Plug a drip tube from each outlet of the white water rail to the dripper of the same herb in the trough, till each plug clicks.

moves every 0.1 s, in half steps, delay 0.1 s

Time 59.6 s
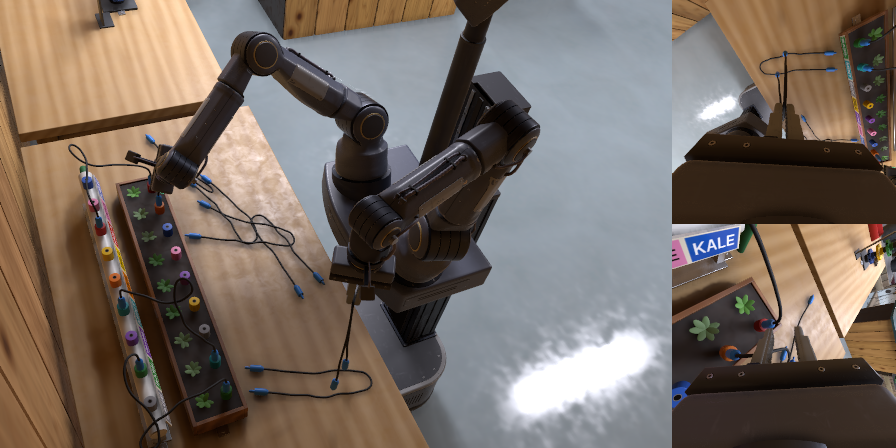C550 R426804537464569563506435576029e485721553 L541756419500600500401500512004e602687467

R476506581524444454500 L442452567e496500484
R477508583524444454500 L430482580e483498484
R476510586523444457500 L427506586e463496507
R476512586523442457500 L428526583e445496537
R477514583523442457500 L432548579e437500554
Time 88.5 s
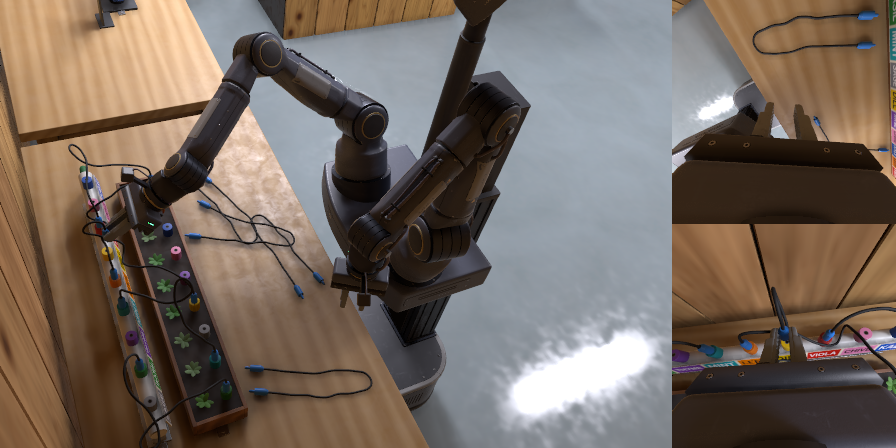C550 R412789468429564470461500592013e487720549 L547792436500600500401500512028e596686477

hold
R503500501
hold
R501502502
R501514502
R500526500498500501500
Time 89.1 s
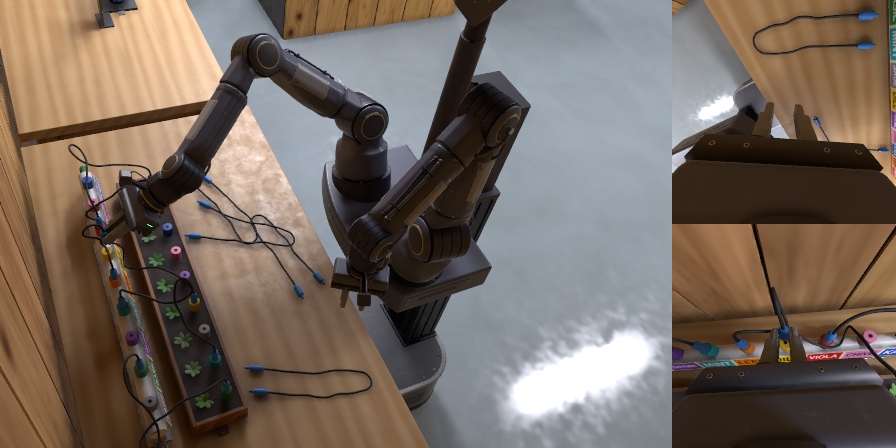C550 R411791468429564469459500591013e485721550 L547792436500600500401500512028e595686477

R500526500
R501522502
R501520502
R503522501502500499500
R504532503504500494500
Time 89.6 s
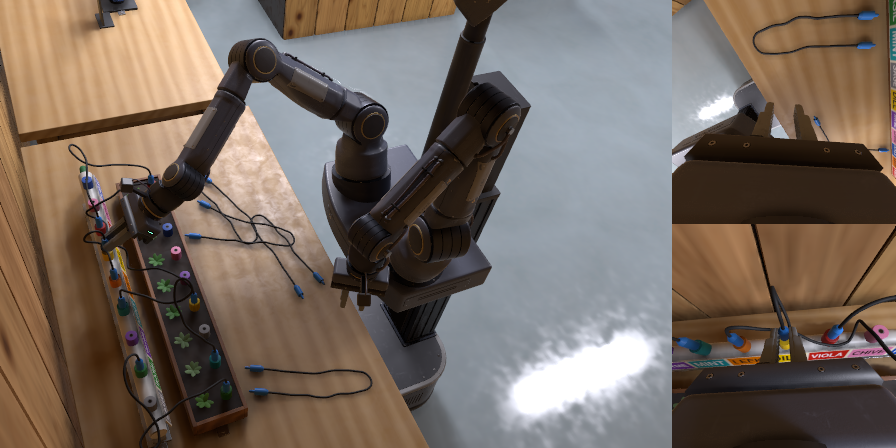C550 R411797468429563468459500591013e484724548 L547792436500600500401500512028e595686477

R504542503504500491500
R506548504504500491500
R506556504505500488500
hold
hold
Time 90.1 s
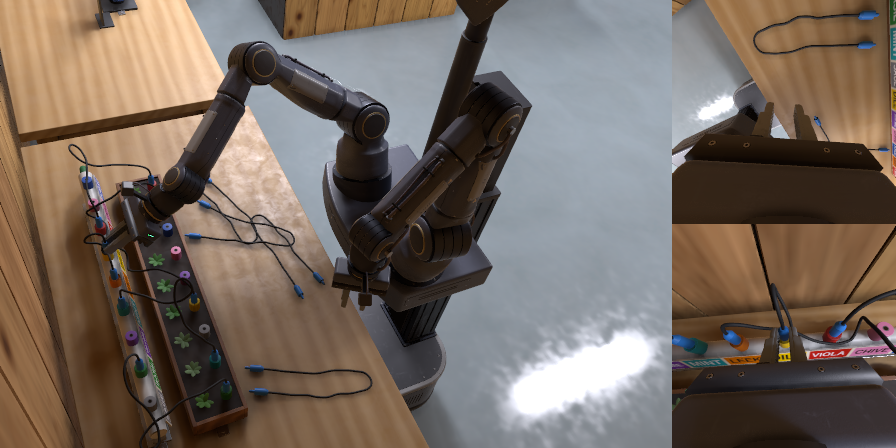C550 R411799468429563468459500591013e483725547 L547792436499600500401499512028e595686476

R506534504504500491500e489518501
R504520503502500495500
R504508503501500497500
R501498502
R503494501500500500500
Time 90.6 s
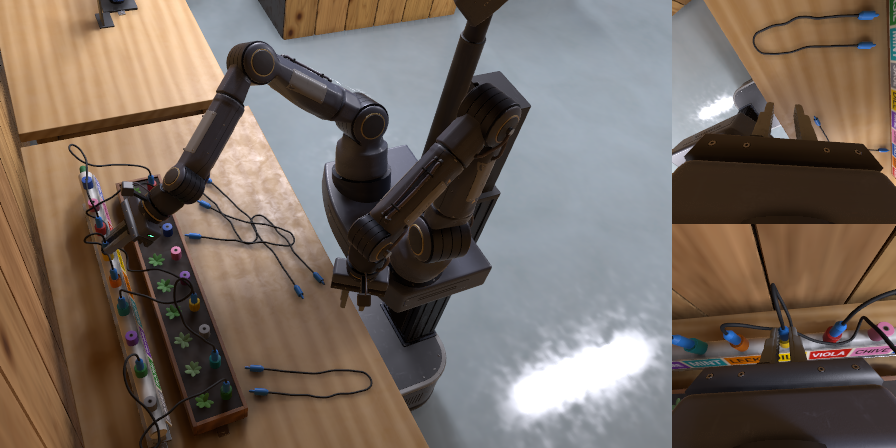C550 R411799468429563468459500591013e483726548 L547792436500600500401500512028e595687477

R503494501500500500500
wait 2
R501498502500500500516
R501500502
hold
R504500503
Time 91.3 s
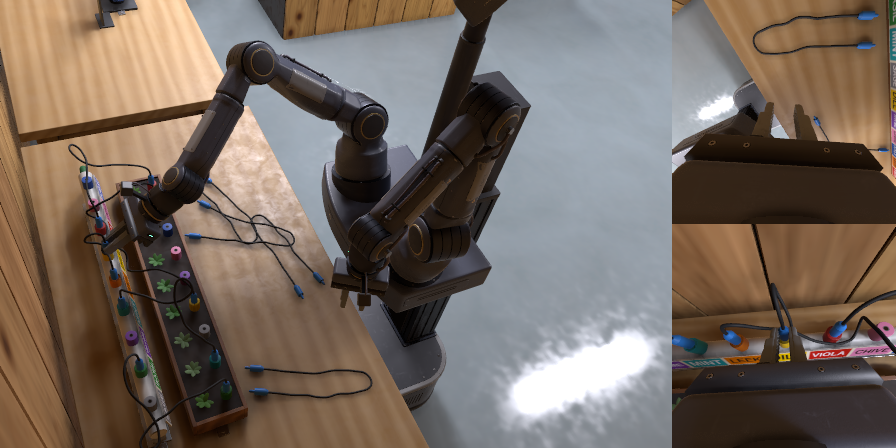C550 R411799468429563469459500591013e483725548 L547792436500600500401500512028e596686477

R505498502
R508494503
R522482509
R537468515
R549454522
